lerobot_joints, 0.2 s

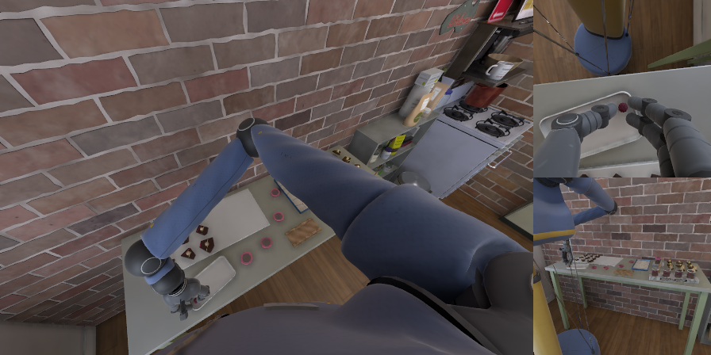R joints 76 -13 -117 114 -71 -19 117, 291 230 55, -7 1 -100, -16 99 2, 14, tips 0 -19 177, 15 18 178, -15 17 178. Torso joints 920. Base. Camera 133 -16 883, 64 -13 -76, -19 -98 0
{"j1.pos": 76.4, "j2.pos": -13.2, "j3.pos": -116.8, "j4.pos": 114.2, "j5.pos": -70.7, "j6.pos": -18.5, "j7.pos": 117.3, "grip.pos": 9, "thumb_x.pos": 0.0, "thumb_y.pos": -19.0, "thumb_z.pos": 176.9, "index_x.pos": 15.2, "index_y.pos": 17.6, "index_z.pos": 177.8, "middle_x.pos": -15.2, "middle_y.pos": 17.4, "middle_z.pos": 178.0, "t1.pos": 920.2, "forward.pos": 0.0, "left.pos": 0.0, "turn_left.pos": 0.0}

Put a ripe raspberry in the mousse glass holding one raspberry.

{"j1.pos": 76.4, "j2.pos": -13.0, "j3.pos": -116.9, "j4.pos": 114.2, "j5.pos": -70.6, "j6.pos": -18.6, "j7.pos": 117.2, "grip.pos": 10, "thumb_x.pos": 0.0, "thumb_y.pos": -19.3, "thumb_z.pos": 177.0, "index_x.pos": 15.2, "index_y.pos": 18.1, "index_z.pos": 178.2, "middle_x.pos": -15.2, "middle_y.pos": 17.8, "middle_z.pos": 178.5, "t1.pos": 920.2, "forward.pos": 0.0, "left.pos": -0.1, "turn_left.pos": 0.0}
